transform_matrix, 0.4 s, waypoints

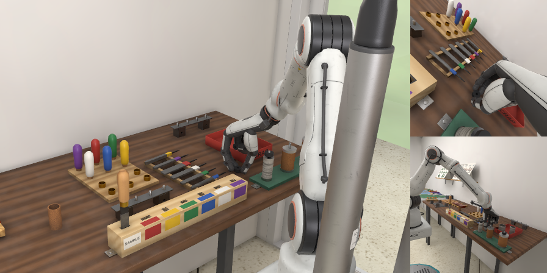R 567 -296 821, 0 1 -100, 97 25 0, 18, tips 21 47 176, 34 87 178, 9 86 178, -14 57 91, -30 56 82. Base. Camera -352 689 1512, 68 -62 -40, -66 -75 4
matrix: -0.248 0.969 0.000 0.567 0.969 0.248 0.005 -0.296 0.005 0.001 -1.000 0.821; gripper: 0.018; thumb: 0.021 0.047 0.176; index: 0.034 0.087 0.178; middle: 0.009 0.086 0.178; ring: -0.014 0.057 0.091; little: -0.030 0.056 0.082
base: 0.000 0.000 0.000

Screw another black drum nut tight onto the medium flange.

matrix: -0.248 0.969 0.001 0.566 0.969 0.248 0.005 -0.297 0.005 0.003 -1.000 0.840; gripper: 0.003; thumb: 0.023 0.059 0.172; index: 0.033 0.080 0.176; middle: 0.009 0.080 0.175; ring: -0.014 0.057 0.085; little: -0.030 0.058 0.077
